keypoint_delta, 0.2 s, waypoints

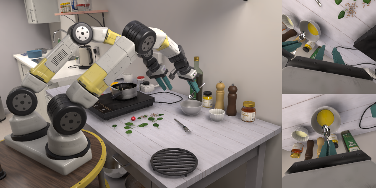R 280 440 1336, 45 84 30, -55 0 84, 6. L 126 438 1396, 46 86 21, -74 24 63, 32. Camera 577, -2 32 95, 100 6 0

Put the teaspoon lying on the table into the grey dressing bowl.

R497526501497500503502500495 L500500500
